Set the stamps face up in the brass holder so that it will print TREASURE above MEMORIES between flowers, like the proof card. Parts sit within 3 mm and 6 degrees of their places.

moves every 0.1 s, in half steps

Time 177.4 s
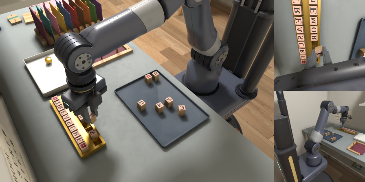C546 R466633349500600500566500575019e532559401

R468498501499556502500
R478498502499536502500
R490498502500518500500
R499498502
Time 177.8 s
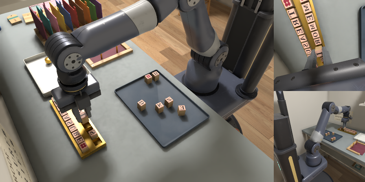C546 R462633349500600500582500557019e529562400

hold
hold
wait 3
R504498502
hold
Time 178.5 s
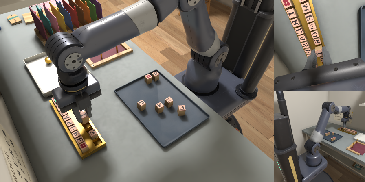C546 R463633349500600500582500558019e529561400

hold
hold
R501514503
R501530503
R499532502
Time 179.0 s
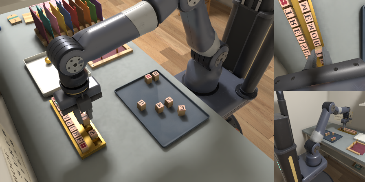C546 R463636349500600500582500558019e529562400

R501524503
R502520501
R501516503
R501510503
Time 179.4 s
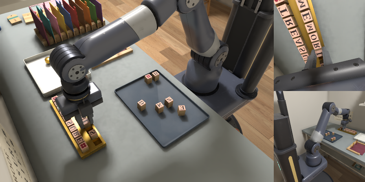C546 R463640349500600500582501558019e528562400

hold
hold
R502502501500500500510
R502502501500500500507
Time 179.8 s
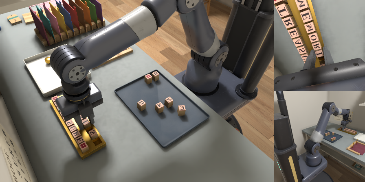C546 R463641349500600499582501558029e528562400

hold
hold
R499488502
R499470502
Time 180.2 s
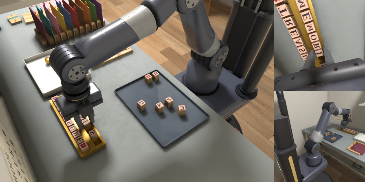C546 R463640349500600500582500558026e528562400

R504464502
R512474504500496500500
R526484507500490500500
R546492510500480500500
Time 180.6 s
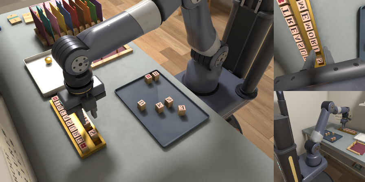C546 R467635350500600500579500562026e531560401

R573498515500470500500
R600500520500460500500
R614498523500454500500
R619498523500452500500
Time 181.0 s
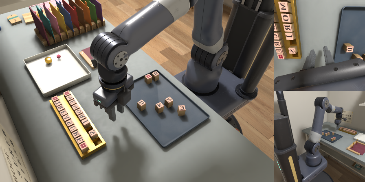C546 R488635354499600500556501583026e545552409

R617500522500454500500
R617500522500452500500
R620500524501452498500
R618500525501452498500
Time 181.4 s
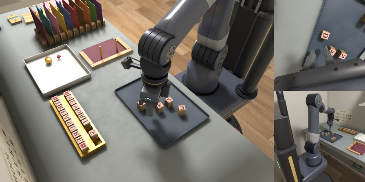C546 R514636359499600500523500597026e561546420

R610500523501454498500
R594498519499462497500
R572498513499470497500
R550498508500480500500
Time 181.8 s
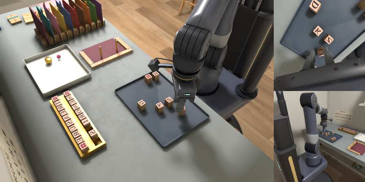C546 R532636362499600499498501600026e570545431

R529500506500488500500
R512500504
hold
hold
hold
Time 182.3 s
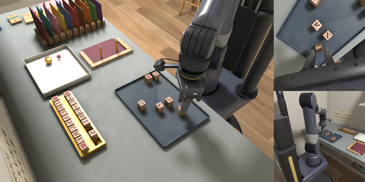C546 R535636363499600499492500600026e571545433

hold
R498500499
hold
R497498501
hold
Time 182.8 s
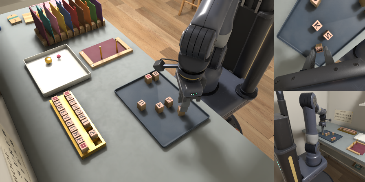C546 R535635363499600499492500600026e571545433

hold
R500514500
R502526501
R502528501
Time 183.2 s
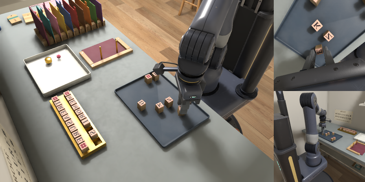C546 R535639363499600499492500600026e570545432

R500522500
R499510502
R499502502
hold
hold
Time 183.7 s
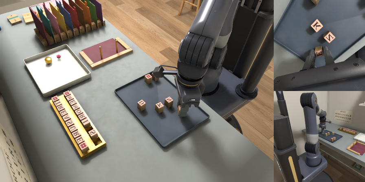C546 R535641363499600499492500600026e570545430

R499498502500500500489
hold
R500500500
hold
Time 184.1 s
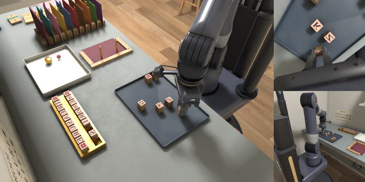C546 R535641363499600499492500600019e570545431

R500484500
R499458502
R497450501500498500500
R492462498500494500500
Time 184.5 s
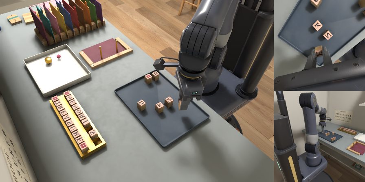C546 R535633363499600499491500600019e571545433

R476480494500480500500
R455492488500462500500
R430500482500440500500
R406502476500418500500
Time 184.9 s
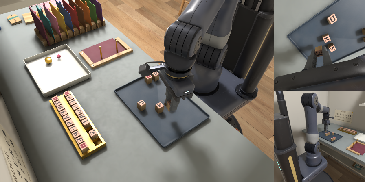C546 R523632359500600499457500590019e568545428

R390502473500406500500
R387502471499402502500
R387502471499400502500
R387502471501400503500
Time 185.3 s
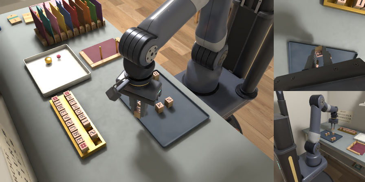C546 R499632353500600500407500538019e555548414

R389502472499402502500
R387502471499400502500
R393500472499406502500
R411500476499420502500
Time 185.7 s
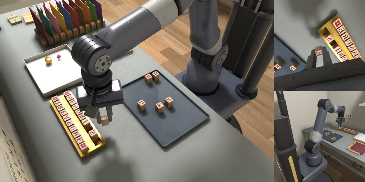C546 R475633347500600500405500469019e538556403

R432500483499436502500
R452500489499456502500
R474498493499476502500
R489498499
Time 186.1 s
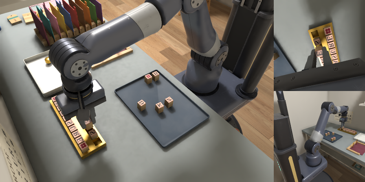C546 R466633344500600500418500443019e530562398

hold
R501498503500500500500
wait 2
R502498501
hold
R504498502
hold
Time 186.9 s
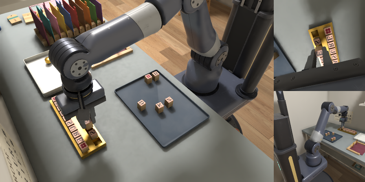C546 R466633344500600500418500443019e530562398

hold
hold
R501512503
R500526504500498500500
R500530504
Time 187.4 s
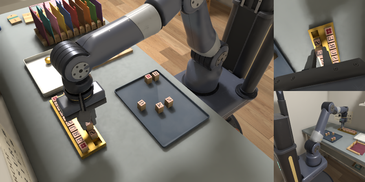C546 R466636344500600500418500442019e530562398

R501526503
R502520501
R502516501
R501510503
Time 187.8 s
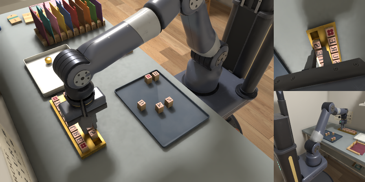C546 R466640344499600500418499442019e529563398

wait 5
R501498503
hold
hold
R501498503500500500510
R501498503500500500507
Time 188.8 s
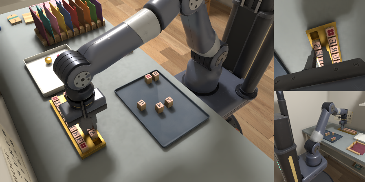C546 R466641344500600500418500442019e529563398

hold
hold
R501488503
R501470503
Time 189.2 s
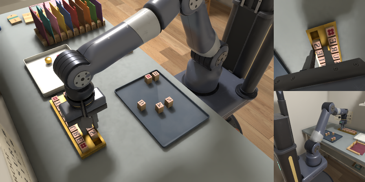C546 R466640345500600500418500442026e529563398

R503464504500502500500
R505474507500506500500
R515486519500516500500
R529494535500530500500
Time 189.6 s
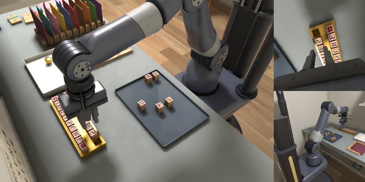C546 R467635347500600500415500447026e531560400

R546498555500546500500
R561500574500564500500
R571500584500574500500
R574500588500576500500
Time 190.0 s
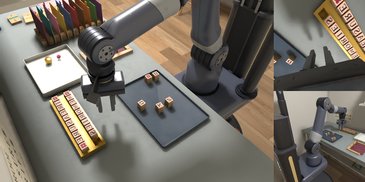C546 R478635359499600500402499482026e544552411

R572500587500576500500
R572502587500576500500
R572502587501576498500
R572500587501576498500
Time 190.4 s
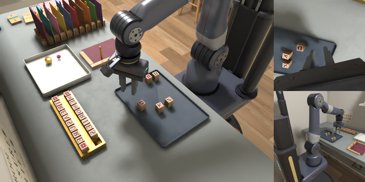C546 R495636380499600499411499545026e560546425

R567498580501570498500
R559498569501562498500
R544500554501548498500
R530500538500532500500
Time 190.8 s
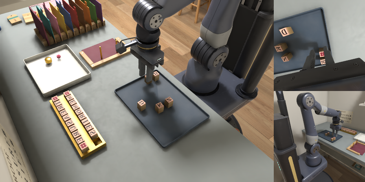C546 R508636395499600499441500581026e576545435

R518500523500518500500
R507498508
R500498500501502498500
hold
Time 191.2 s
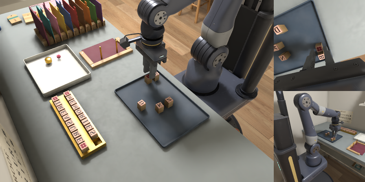C546 R511636398499600499448500585026e579546437

hold
R497504501
R496508500500498500500
R497516501
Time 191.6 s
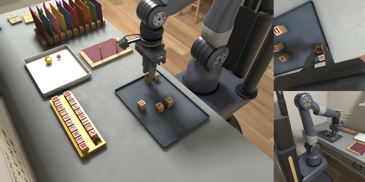C546 R510636398500600500448500585026e578546436

R499522502
R499522502
R500518500
R500510500
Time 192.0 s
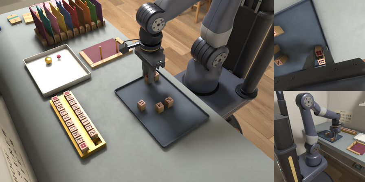C546 R510641398500600500447500585026e576545435

hold
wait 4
R498500499
hold
hold
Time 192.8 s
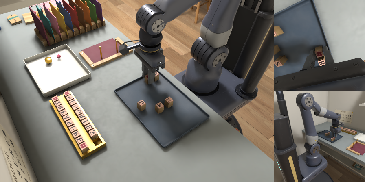C546 R510641398500600500447500585026e576545435

hold
R500500500500500500489
hold
hold
hold
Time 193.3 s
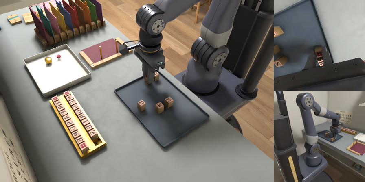C546 R510641398500600500447500585020e576545435

R499486502
R499460502
R499450497500498500500
R495462493500494500500
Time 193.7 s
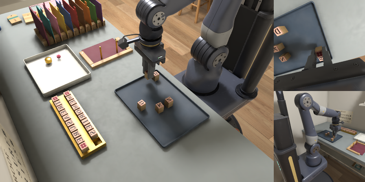C546 R510635398499600500447500585019e578546436

R486480479500484500500
R475492460500470500500
R462500438500454500500
R449502415500438500500
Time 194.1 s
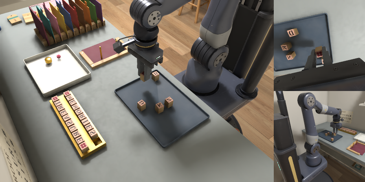C546 R505632389500600500430500571019e571545433

R440502402500426500500
R440502399499424502500
R440502399497424501500
R440502399497424501500
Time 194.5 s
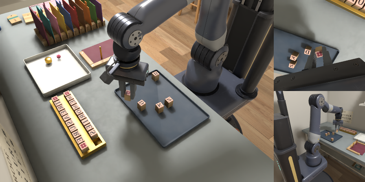C546 R492632367500600500402500522019e554548418

R440500399499424502500
R439500401499426502500
R442500407500430500500
R450500418498438499500
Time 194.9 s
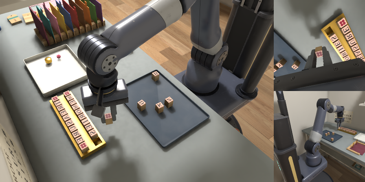C546 R479633345500600501406500467019e539556402

R464498439497452501500
R475498458499466502500
R485498477499480502500
hold
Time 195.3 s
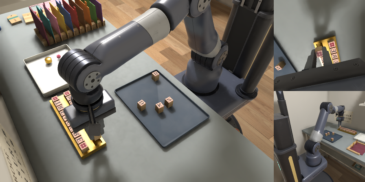C546 R473633335499600500418500442019e532563394

hold
R501498503
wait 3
R501498503
hold
hold
